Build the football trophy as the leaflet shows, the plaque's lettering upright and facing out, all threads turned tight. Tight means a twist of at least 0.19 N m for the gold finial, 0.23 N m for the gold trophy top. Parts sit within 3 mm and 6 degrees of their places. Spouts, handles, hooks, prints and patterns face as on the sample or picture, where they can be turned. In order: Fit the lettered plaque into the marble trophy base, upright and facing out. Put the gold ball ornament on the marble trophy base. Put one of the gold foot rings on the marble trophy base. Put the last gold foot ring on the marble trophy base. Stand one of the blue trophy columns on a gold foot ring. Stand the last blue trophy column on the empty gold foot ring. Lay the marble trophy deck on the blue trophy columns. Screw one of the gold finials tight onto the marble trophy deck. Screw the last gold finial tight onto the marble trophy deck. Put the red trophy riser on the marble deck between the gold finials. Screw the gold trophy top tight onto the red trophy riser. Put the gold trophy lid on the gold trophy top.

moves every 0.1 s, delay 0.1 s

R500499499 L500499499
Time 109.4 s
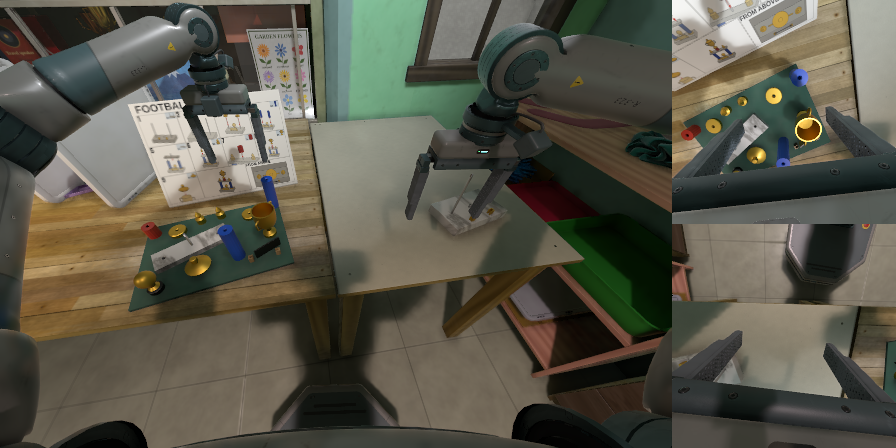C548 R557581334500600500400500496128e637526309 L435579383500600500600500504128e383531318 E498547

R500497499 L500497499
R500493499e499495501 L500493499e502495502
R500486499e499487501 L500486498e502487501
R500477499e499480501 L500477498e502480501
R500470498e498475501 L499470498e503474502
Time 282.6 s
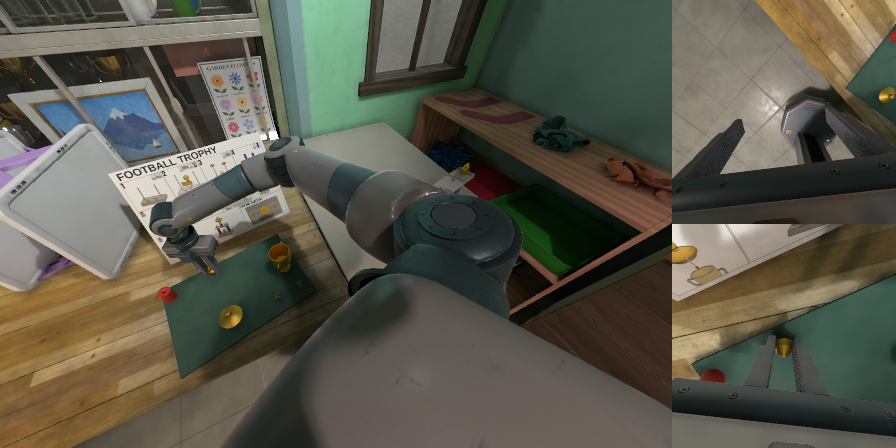C550 R396669341500600500600500506026e474576367 L377576205500600500522500598128e377533123 E445550

hold
R501487500
R503473500
R508453502500499501500
R517440505500497500500
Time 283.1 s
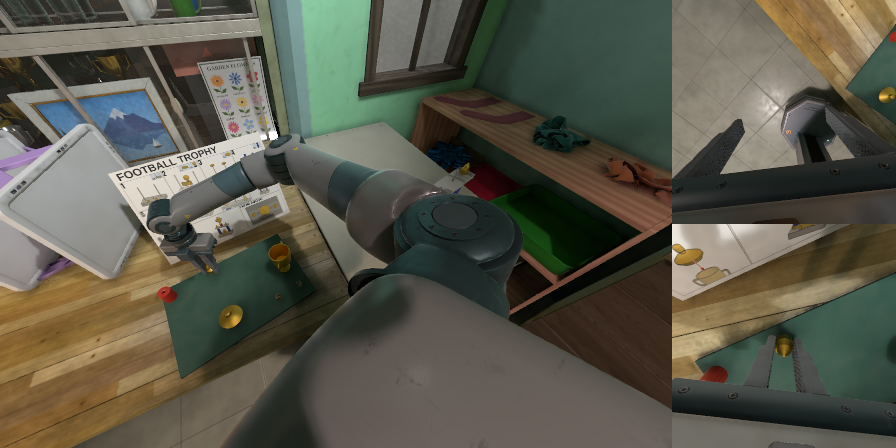C550 R397665341500600500600500506026e474574367 L377576205500600500522500598128e378533123 E445550

R534438510500492500500
R552445516500488499500
R569459521500484499500
R579472524499482499500
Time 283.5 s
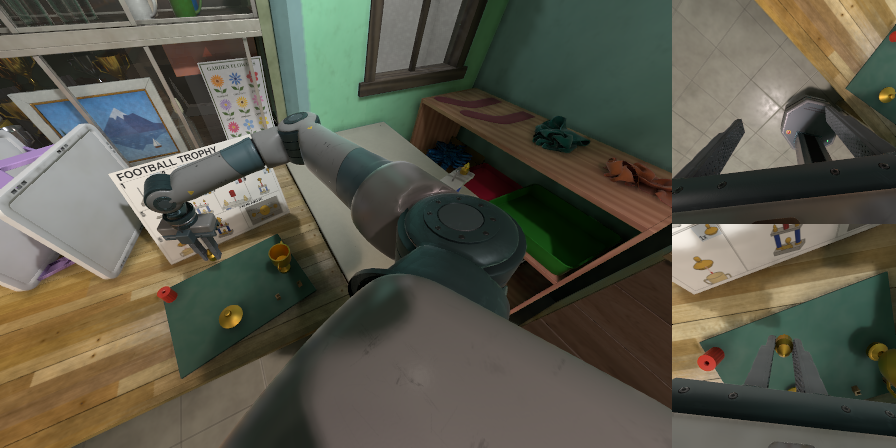C550 R406647344500600501599500515026e482565375 L377577205500600500522500598128e378533123 E445550

R584481525499481499500e577482530
R586486525499481499500
R586487525500481499500
R587487524500481499500
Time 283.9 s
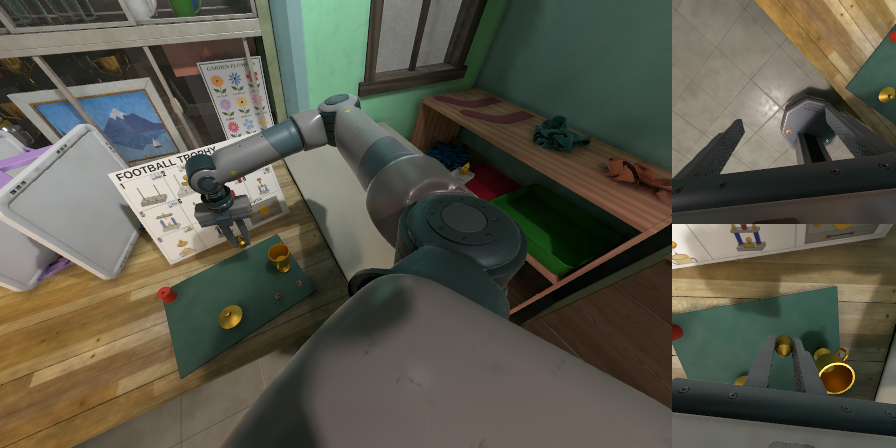C550 R431641352499600500594501534026e505559385 L377576205500600500521500598128e377533123 E445550

R587487524500480499500
R587488525499480499500
R587488525499480499500
R586488525499480499500
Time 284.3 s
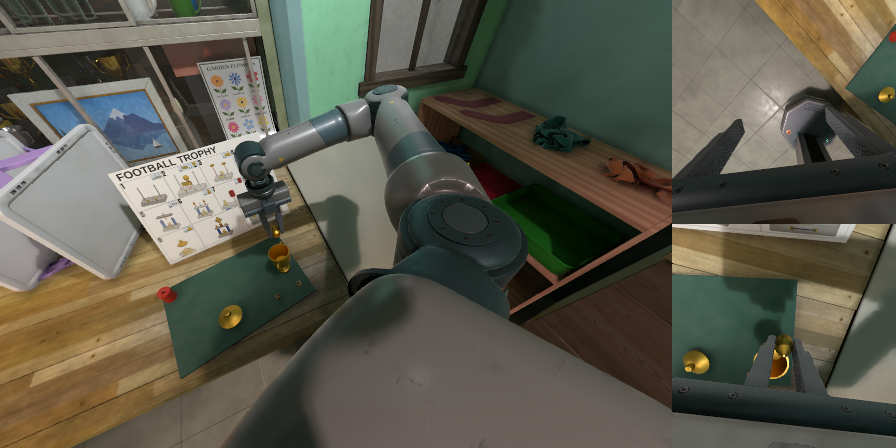C550 R456637360500600500585500552026e532555389 L377576205500600500522500598128e377533123 E445550

R586487525500480500500
R585487524500481500500
R585487524500481500500
R585487524500481499500
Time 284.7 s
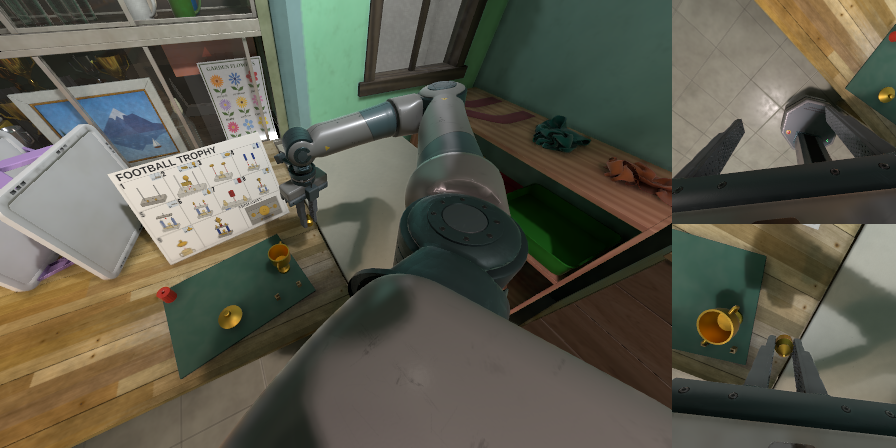C550 R482633368499600500572501569026e562552385 L377576205500600500522500598128e377533123 E445550

R585487524500480499500
R585487524501480499500
R585487524500480499500e575492448 Le499500501
R585487524500480499500e570494445
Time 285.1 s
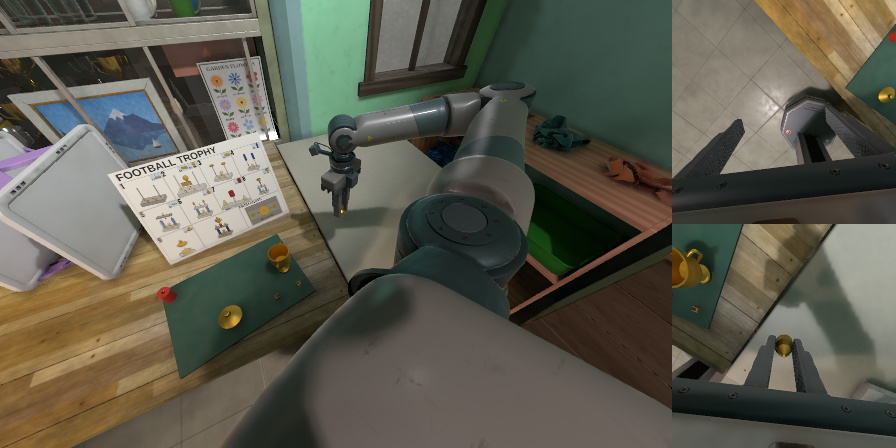C550 R508630376500600500556501583026e589548373 L377576205500600500522500598128e376533123 E445550

R585487524500481500500e563498442
R585488524500481500500
R584487524500480500500
R585487524501480499500
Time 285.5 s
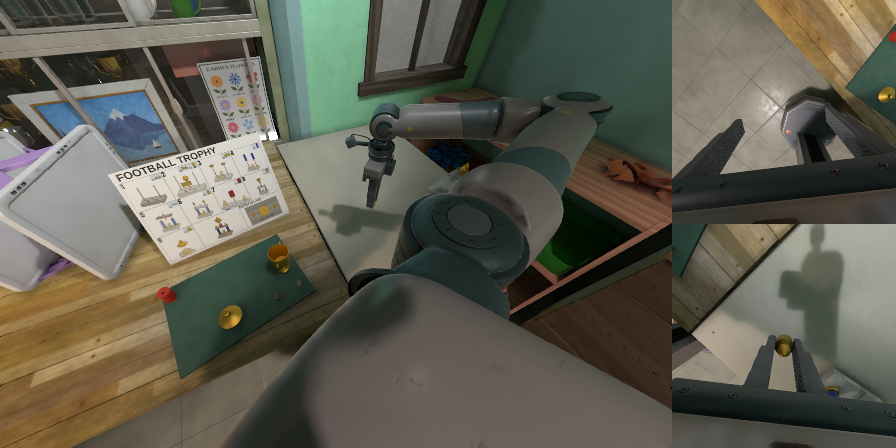C550 R533626385499600499539501592026e610547356 L377577205500600500522500598128e376533123 E445550

R585487524501480499500e536495450
R585487524501480499500e531496453
R585486524500480499500e525498459
R584487524500480500500e521497463
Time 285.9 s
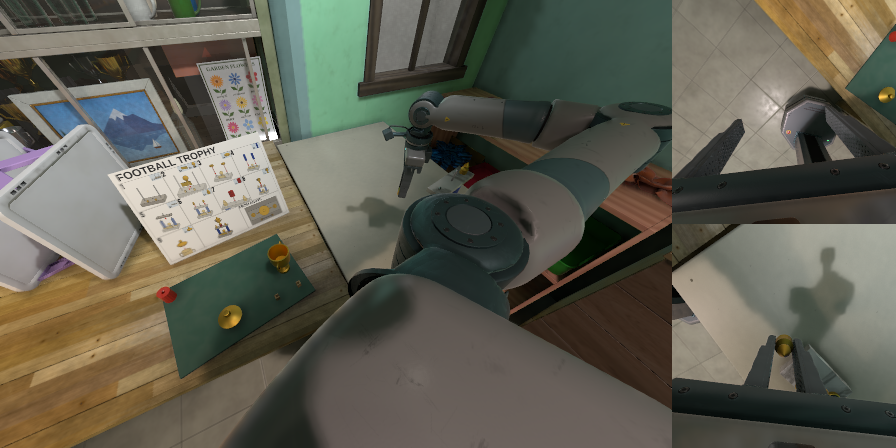C550 R559622393500600500518500598026e622545340 L377576205500600500522500598128e376533124 E445550

R582489523500481500500e515497471
R577493522501482499500e512497476
R563501517501485499500e508501484
R547506512501489499500
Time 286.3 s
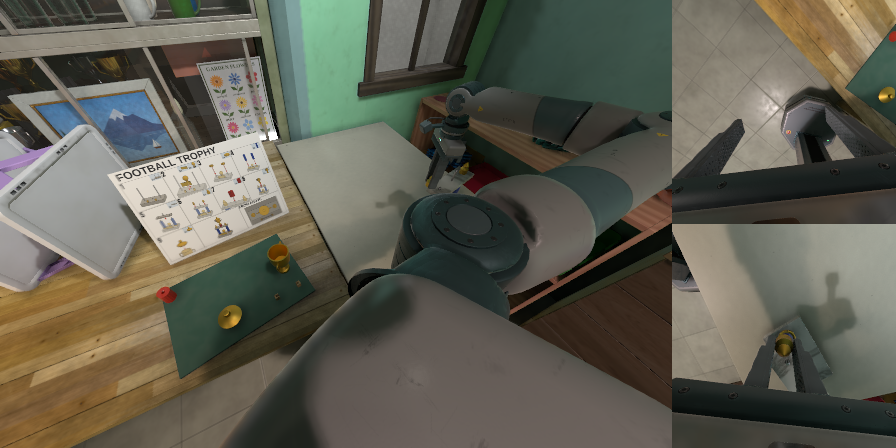C550 R581620400499600499501501600026e628544330 L376576205500600500522500598128e376533124 E445550

R528508507
hold
hold
hold
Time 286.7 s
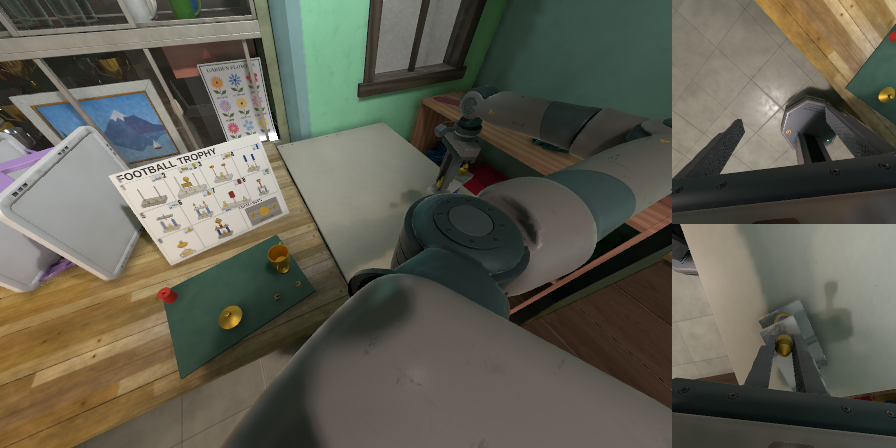C550 R593623403500600500491500600026e629546327 L376577205500600500522500598128e376533123 E445550

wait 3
R500499498
R499499498
hold
R499498498
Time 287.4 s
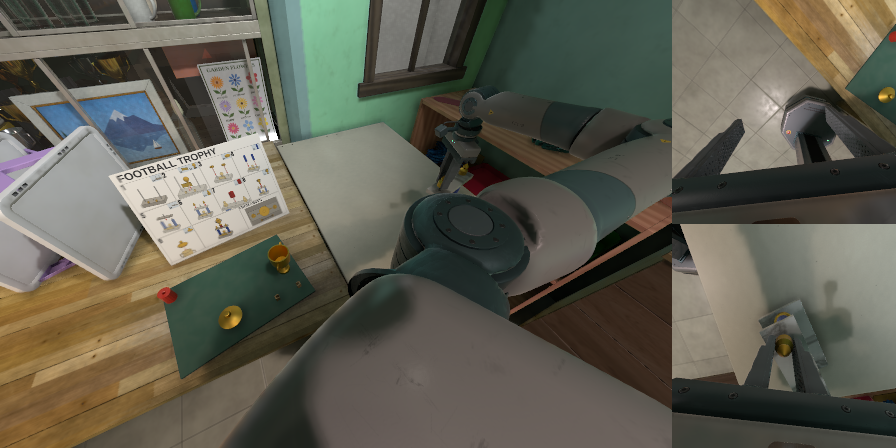C550 R593623403500600500491500600026e629546327 L376577205500600500521500598128e376533123 E445550

hold
hold
hold
R501504498
R501509498
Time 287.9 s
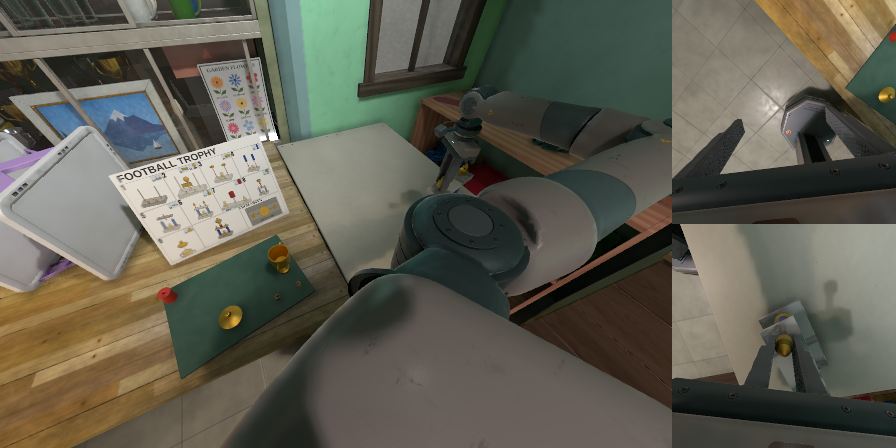C550 R592623403500600500491500600026e629546327 L376577205500600500522500598128e376533123 E445550

R501512498
R501511499
R501508499
hold
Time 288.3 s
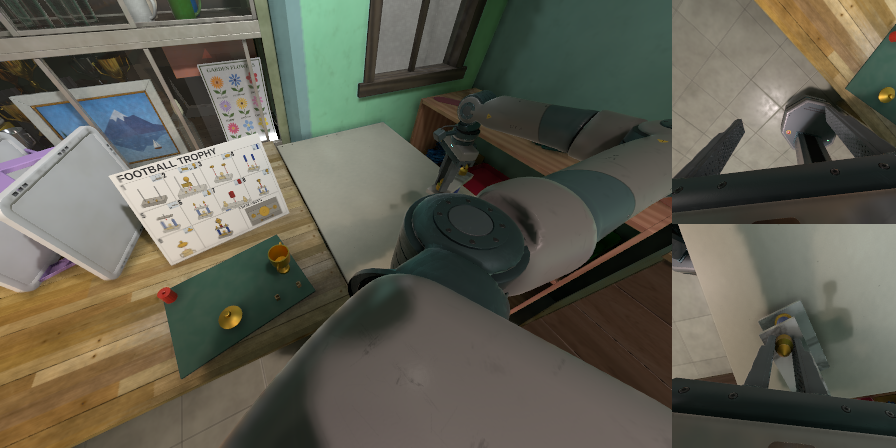C550 R593626403500600500491500600026e629546327 L376577205500600500522500598128e376533124 E445550

hold
hold
hold
R501501499500518500500e500503499
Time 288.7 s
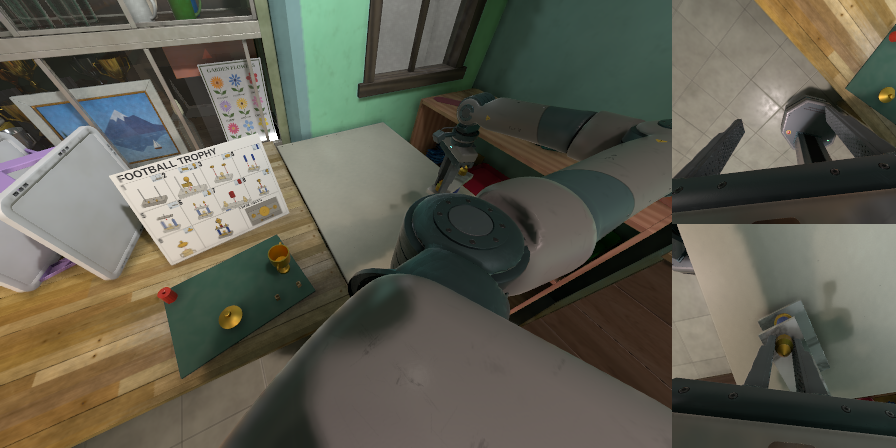C550 R593627403500600500491500600026e629546328 L376578205500600500522500598128e376533124 E445550

R501501499500537500500
R501501498500555500500e501503498
R501501498500564500500
R501501499500569500500e500503501
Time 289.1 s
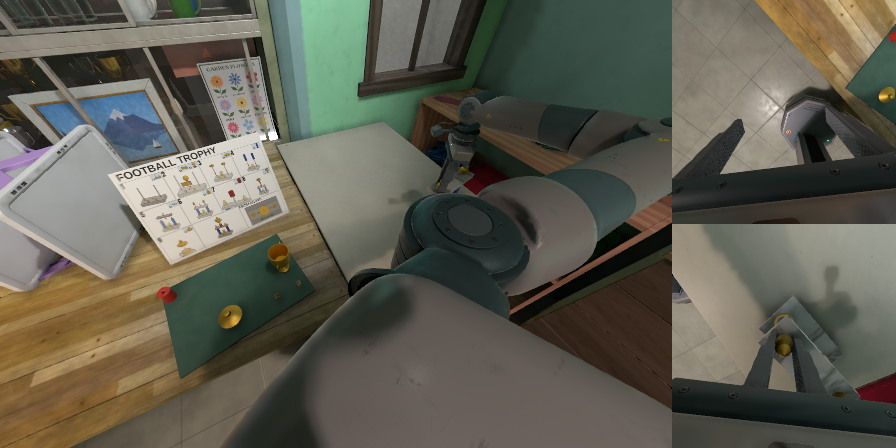C550 R593626403500600500519500598026e629546328 L376577205500600500522500598128e376533124 E445550

R500501499500571500500
R500501499500572500500e500502500
R500501499500572500500
R501501499500572500500e500503501
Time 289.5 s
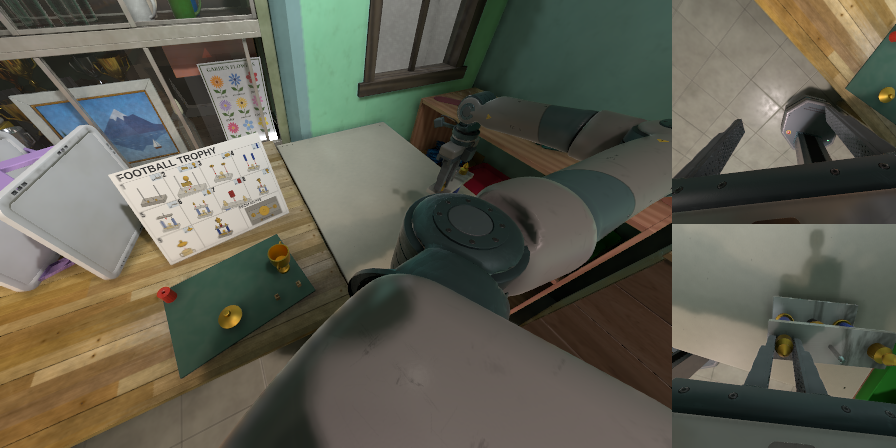C550 R593626403500600500580500560026e629546328 L376577205500600500522500598128e376533124 E445550

R501501499500572500500
R501501499500573500500e500501500
R501501499500573500500e500501500
R501501499500573500500
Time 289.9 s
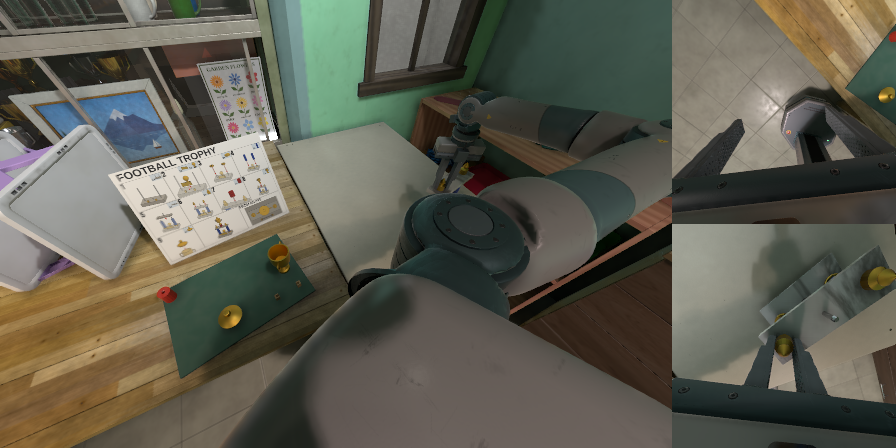C550 R593626403500600500598500479026e629546327 L376577205500600500522500598128e376533124 E445550

R501501499500572500500e501503500
R501501499500572500500
R501501499500572500500e500502500
R501501499500572500500
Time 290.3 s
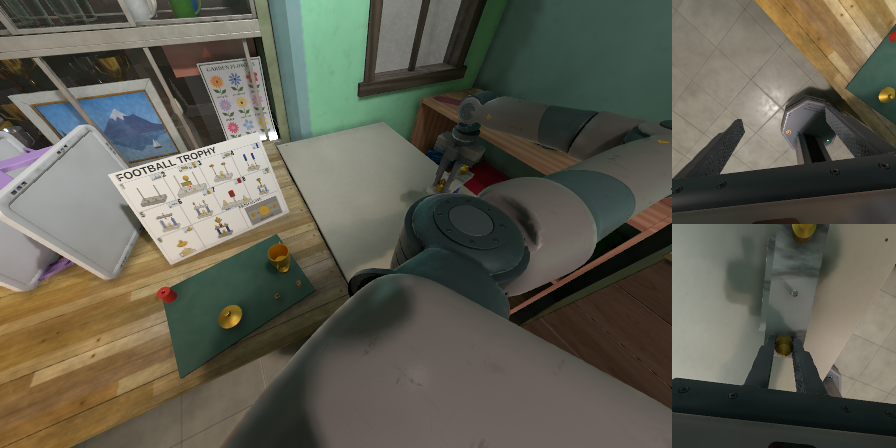C550 R592626403500600500557500418026e629547327 L376576205500600500522500598128e376533124 E445550

R501501499500572500500e500502501
R501501499500572500500
R501500499500572500500e501503500
R501500499500569500500
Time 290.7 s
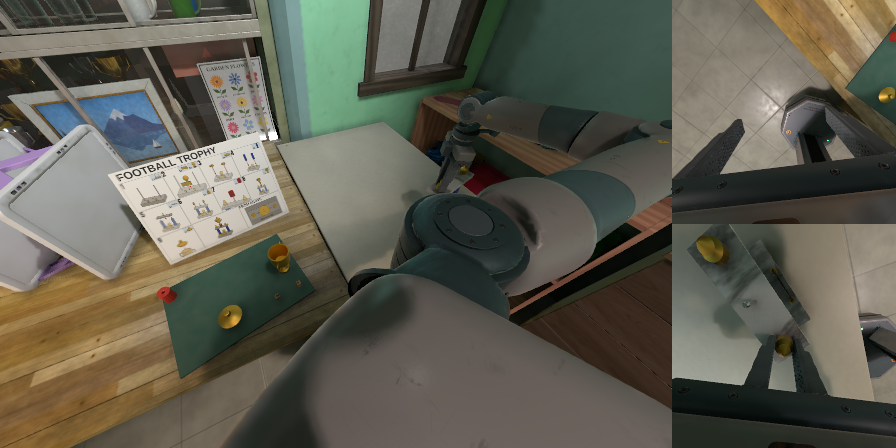C550 R592626403500600500485500401026e629546327 L376576205500600500522500598128e376533124 E445550

R501500499500562500500e500502501
R501500499500544500500
R501500498500526500500
hold
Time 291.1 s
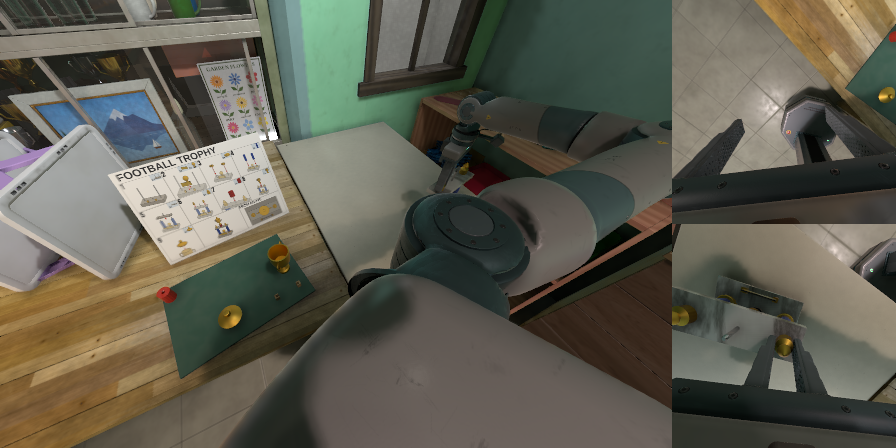C550 R592626403500600500431500428026e629547327 L376576205500600500522500598128e376533124 E445550

hold
hold
hold
R501500498500500500511
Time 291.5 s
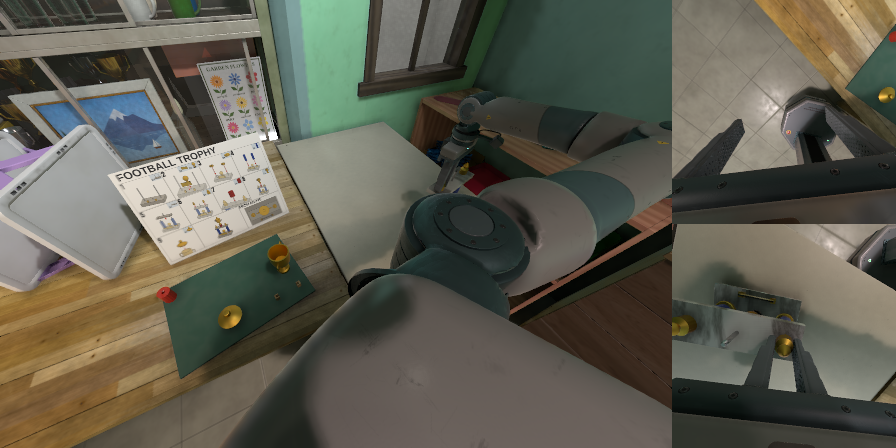C550 R592626403500600500427500432026e629547327 L376577205500600500522500598128e376533124 E445550

hold
R501500499
hold
R500499499500497500500
R500499499500481500500
R500499499500462500500e501501500
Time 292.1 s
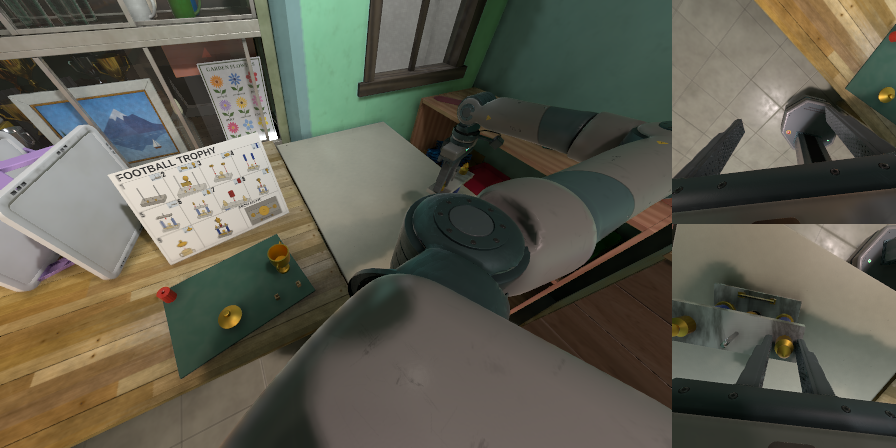C550 R593626403500600500427500432037e629547327 L376576205500600500521500598128e376533124 E445550

R501499499500445500500
R501499499500434500500e500502501
R501498499500429500500
R500498499500427500500e500501501
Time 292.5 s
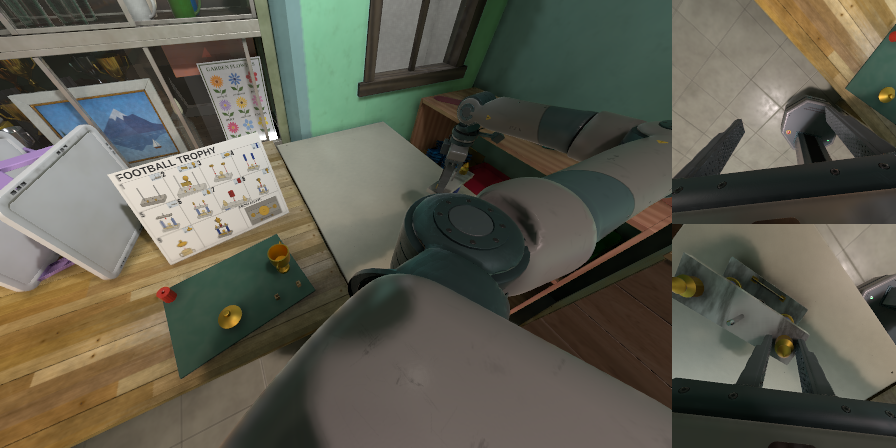C550 R593626403500600500466500406037e629547327 L376576205500600500522500598128e376533124 E445550

R500499499500427500500
R501499498500426500500e501502499
R501499498500426500500
R501499498500426500500e501500498
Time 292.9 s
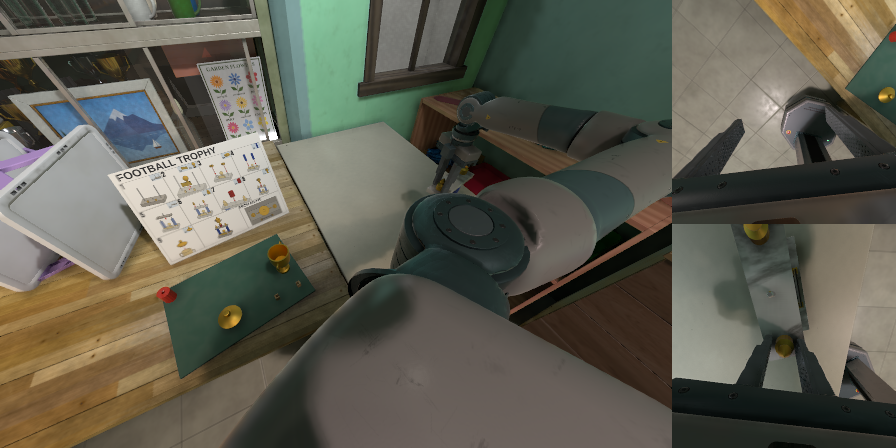C550 R592626403500600500541500409037e629546327 L376576205500600500522500598128e376533124 E445550

R501498499500426501500
R500498499500426501500e500499500
R500498499500426500500
R500499499500426500500e500502501
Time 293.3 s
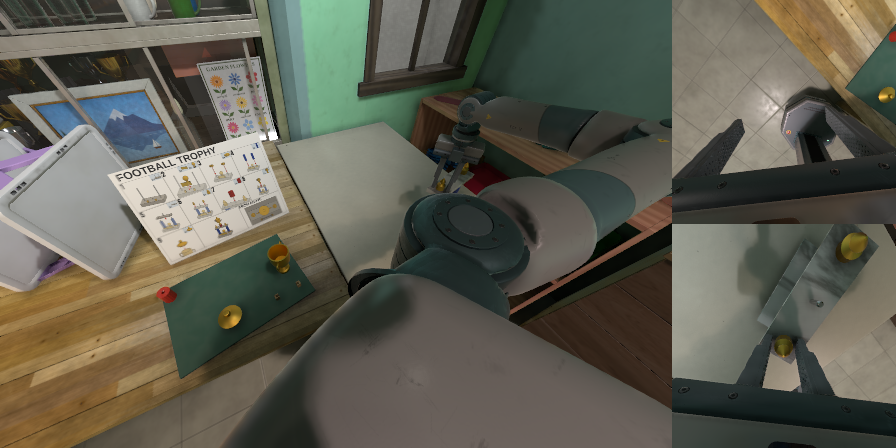C550 R593626403500600500590500456037e629546327 L376576205500600500522500598128e376533124 E445550

R500499499500426500500
R501499499500426501500e500502500
R501499499500426501500
R501499498500426500500e500500500
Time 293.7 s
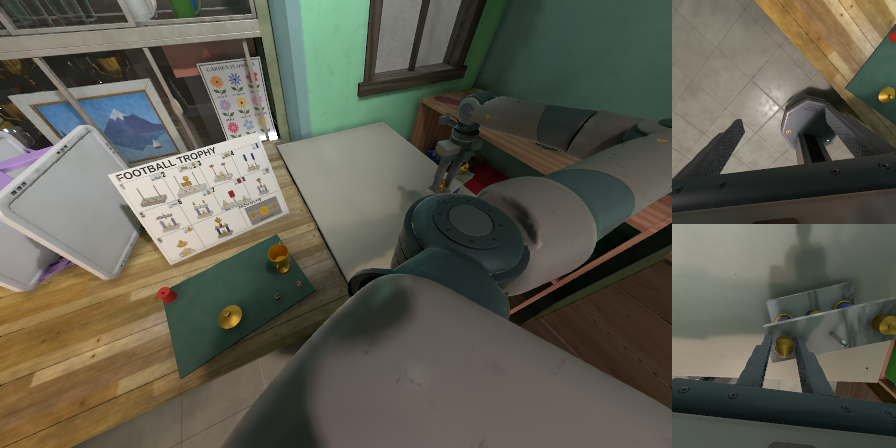C550 R592626403500600500591500542037e629546328 L376577205500600500522500598128e376533124 E445550

R501499498500426500500
R500499499500426500500e501501498
R500498499500426500500
R500498499500426500500e501503499
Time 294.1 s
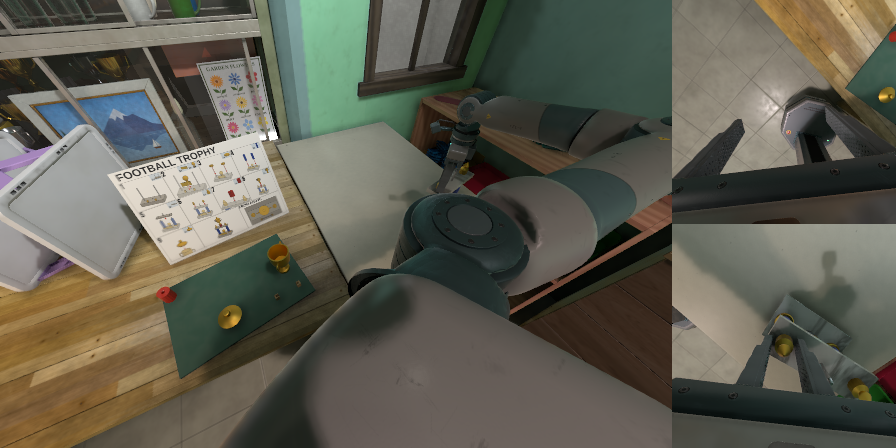C550 R593626403500600500535500594037e629545327 L376576205500600500522500598128e376533124 E445550

R501498499500426500500
R501499498500427500500e500502500
R501499499500427500500
R501499499500426500500e500500500
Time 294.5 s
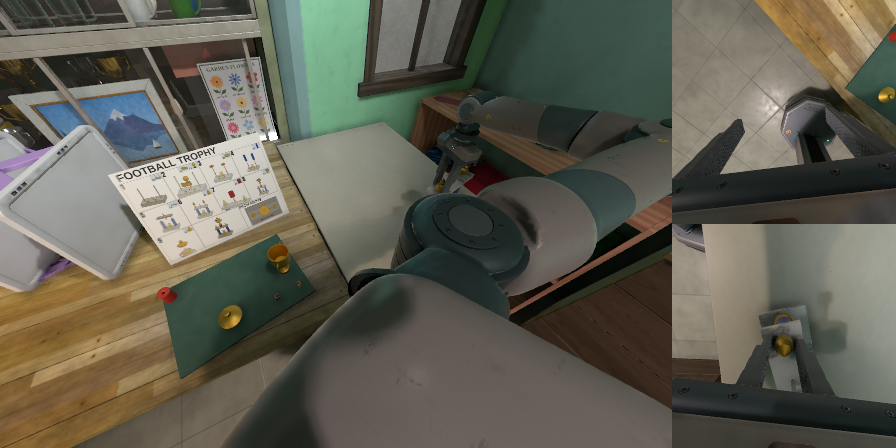C550 R593626403500600500468500595037e629546327 L376577205500600500522500598128e376533124 E445550

R500499499500426500500
R500499499500427500500e500500500
R500499498500430500500
R501499498500437500500e500501500
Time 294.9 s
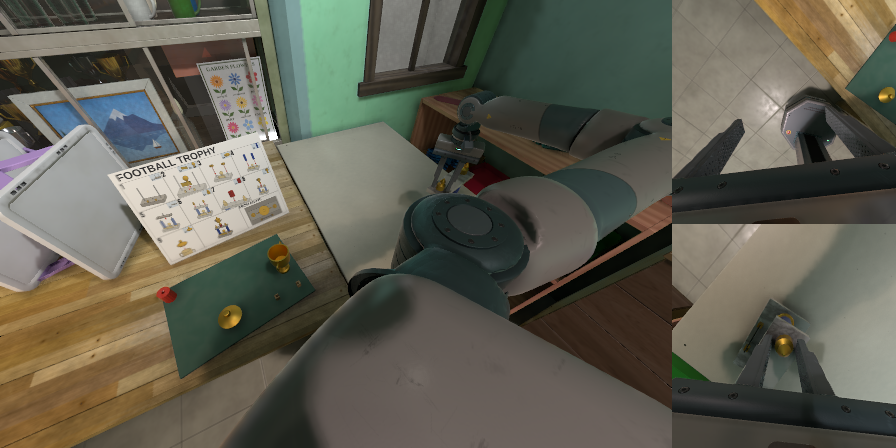C550 R593626403500600500407500536037e629545327 L376576205500600500522500598128e376533124 E445550

R501499498500455500500
R501499499500474500500
hold
hold
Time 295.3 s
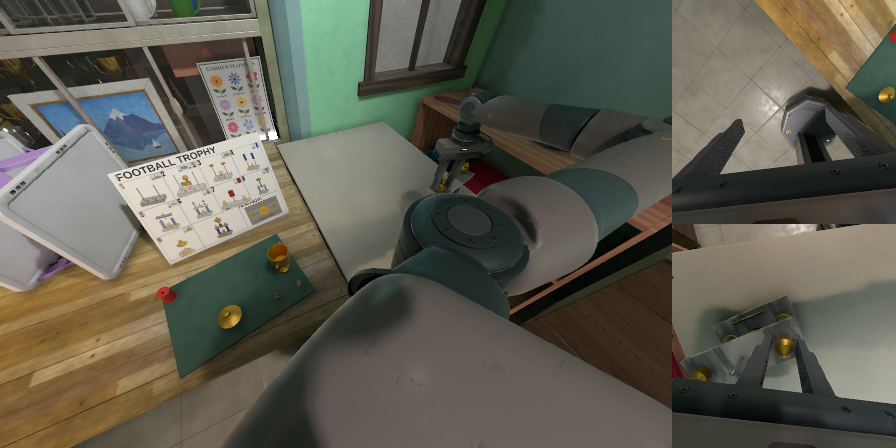C550 R593626403500600500401500484037e629545327 L376576205500600500522500598128e376533124 E445550

hold
hold
R500499498500500500463
hold
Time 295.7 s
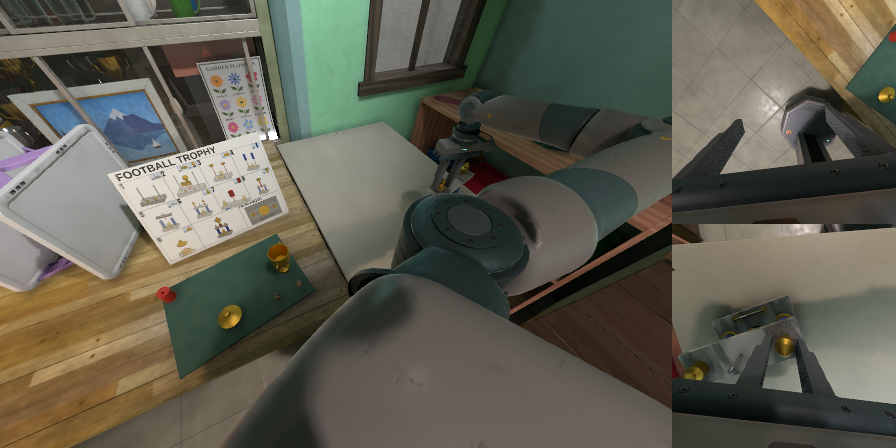C550 R593626403500600500402500478037e629545327 L376576205500600500522500598128e376533124 E445550

hold
hold
R501499499500503500500
R501499499500519500500
R501499499500538500500e500503501
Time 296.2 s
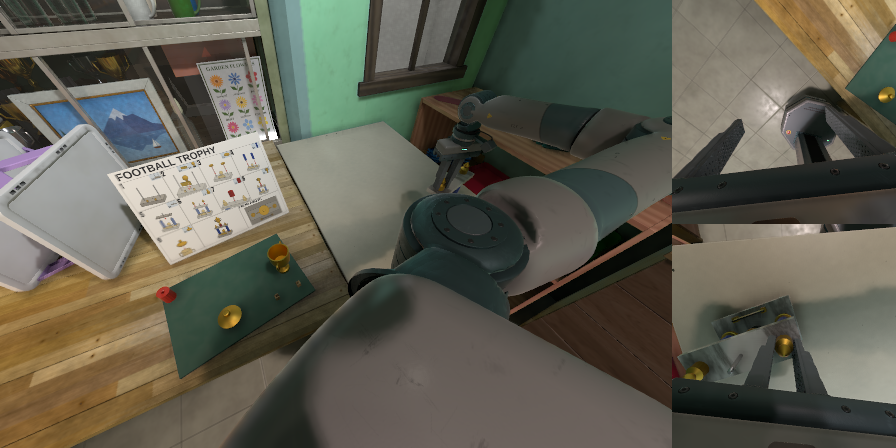C550 R592626403500600500402500479026e629545327 L376576205500600500522500598128e376533124 E445550

R501499499500556500500
R501499499500566500500e500502500
R501499499500571500500
R501499499500573500500e500500500
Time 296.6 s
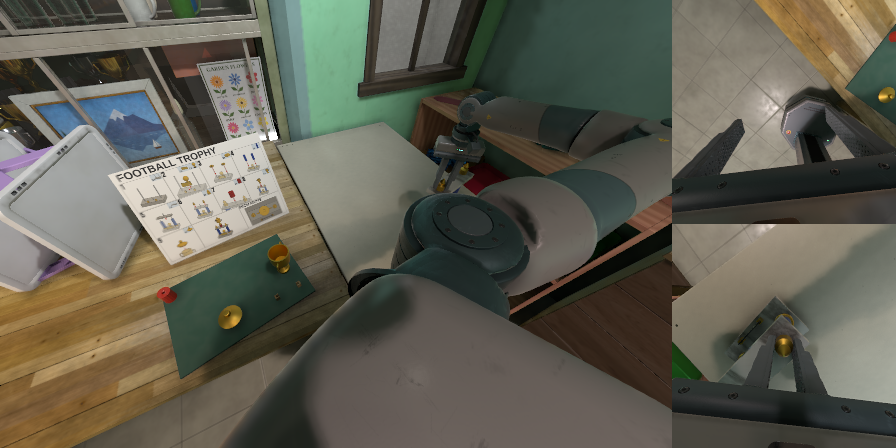C550 R593626403500600500403500526026e629546327 L376577205500600500522500598128e376533124 E445550

R501499499500573500500e500500500
R501499499500574500500e500501500
R501499499500574500500e500503501
R501499499500574500500
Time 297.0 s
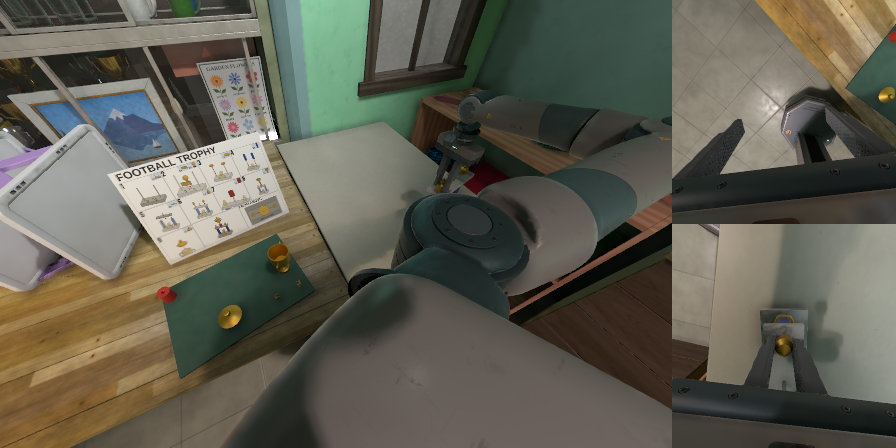C550 R593626403500600500457500590026e629545327 L376576205500600500522500598128e376533124 E445550

R501499499500574500500e500501500
R501499499500574500500
R501499499500574500500e500500500
R501499499500574500500e500500500
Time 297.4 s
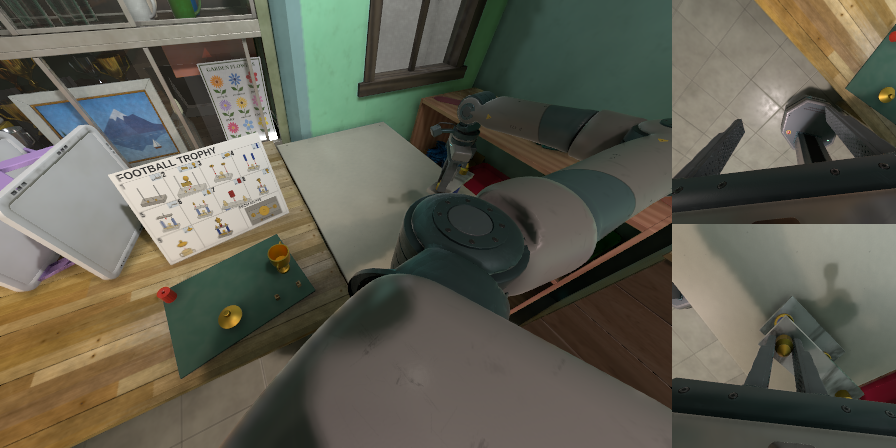C550 R593626403500600500534500594026e629546327 L376577205500600500521500598128e376533124 E445550

R501499499500574500500e500501500
R501499499500574500500e500501500
R501499499500574500500e500503501
R501499499500574500500
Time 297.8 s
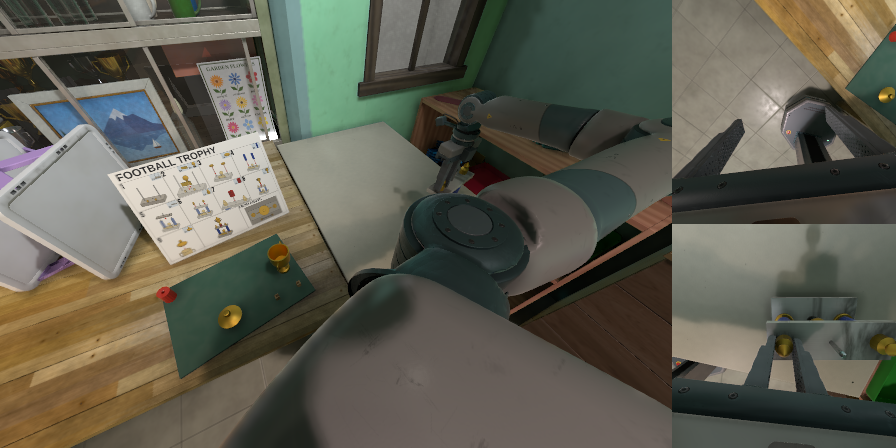C550 R593626403500600500586500552026e629546327 L376576205500600500522500598128e376533124 E445550

R501499499500574500500e500501500
R501499499500574500500
R501499499500574500500e500502501
R501499499500574500500
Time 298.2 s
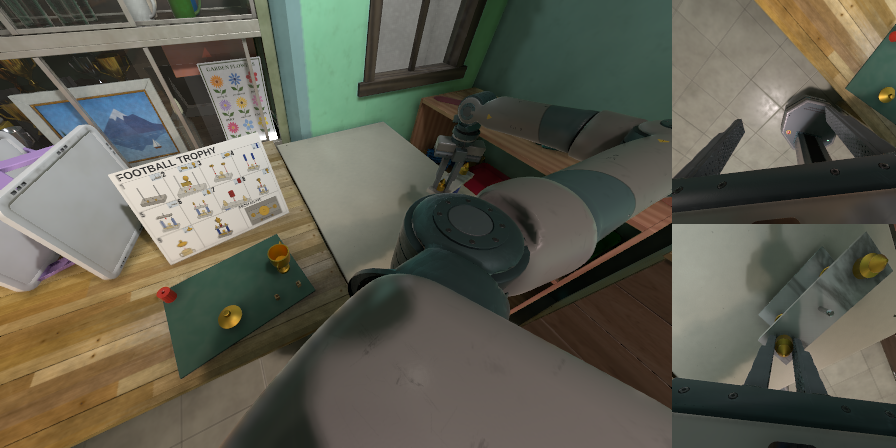C550 R593626403500600500594500467026e629546327 L376577205500600500522500598128e376533124 E445550

R501499499500574500500e500502500
R501499499500573500500
R501499499500573500500e500503501
R501499499500574500500
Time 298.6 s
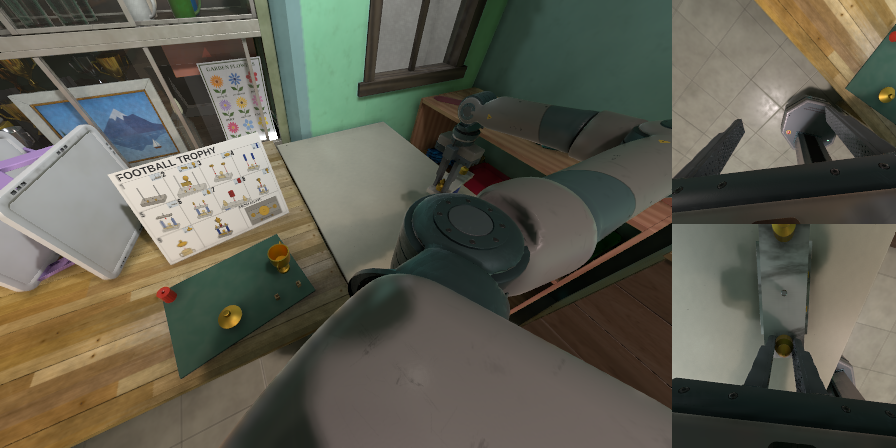C550 R593626403500600500543500410026e629546327 L376576205500600500522500598128e376533124 E445550

R501499499500574500500e501503500
R501499499500573500500
R501499499500570500500e500501500
R501499499500563500500
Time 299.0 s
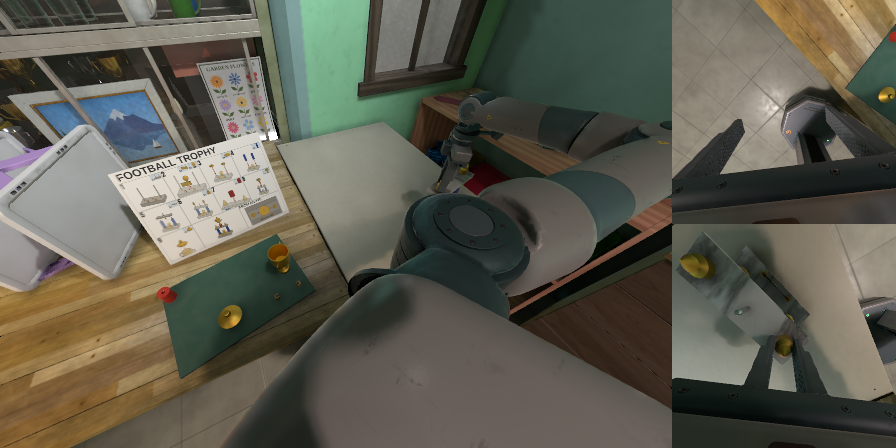C550 R593626403500600500468500405026e629547327 L376576205500600500522500598128e376533124 E445550

R501499499500545500500
R501499499500526500500
hold
hold
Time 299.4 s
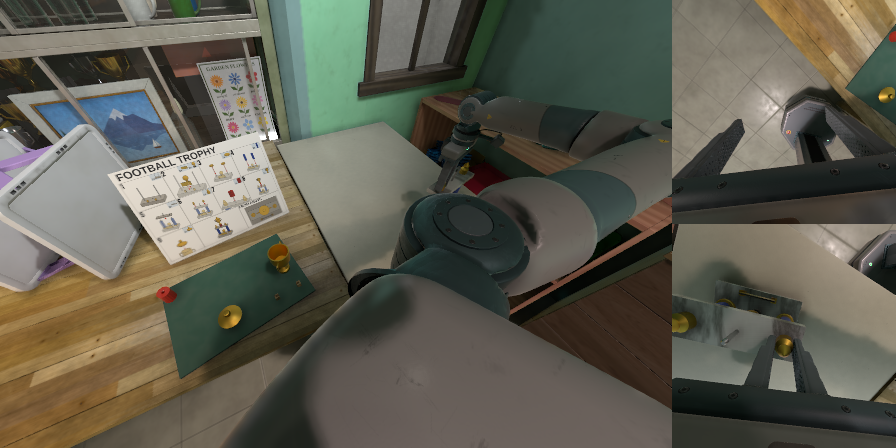C550 R593626403500600500428500430026e629546327 L376576205500600500522500598128e376533124 E445550

hold
hold
R501499499500500500511
hold
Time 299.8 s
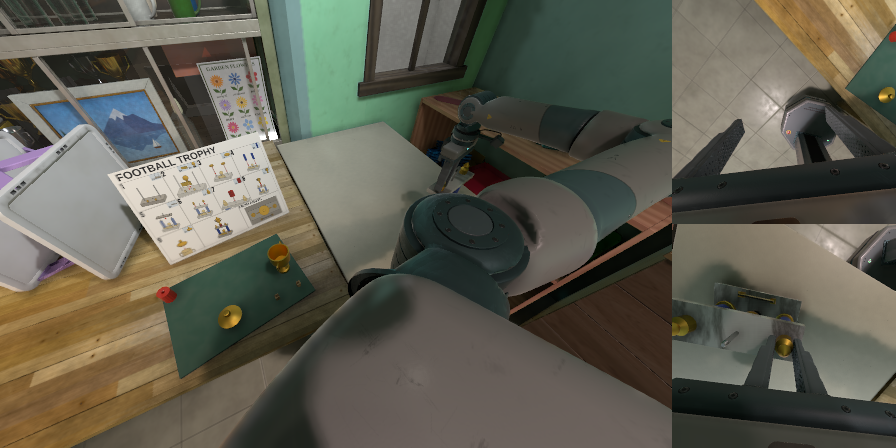C550 R593626403500600500427500432027e629546327 L376576205500600500522500598128e376533124 E445550

hold
hold
R500498498500497500500
R500498498500481500500e500503501
R500499498500462500500
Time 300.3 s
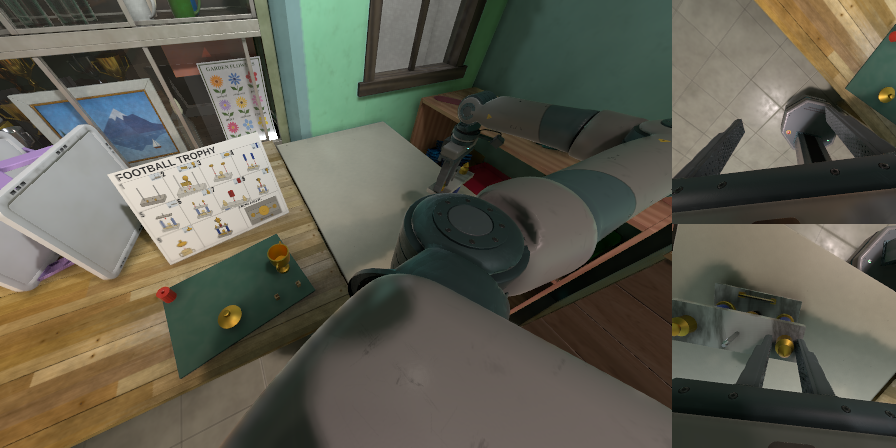C550 R593626403500600500427500432037e629546327 L376576205500600500522500598128e376533124 E445550

R500499499500445500500e500503501
R501499499500435500500
R501499499500430500500e501502500
R500499499500427500500
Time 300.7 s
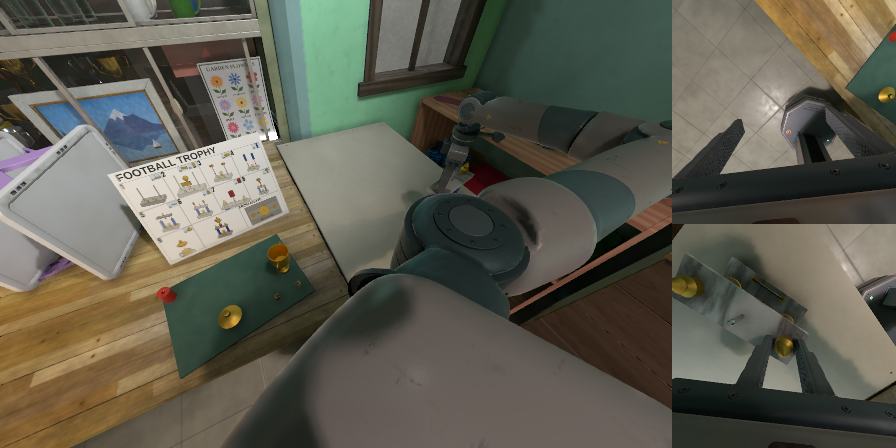C550 R593626403500600500466500406037e629547327 L376576205500600500522500598128e376533124 E445550

R500499499500426500500e500500500
R500499499500426500500
R501499498500426500500e500501501
R501499498500426500500
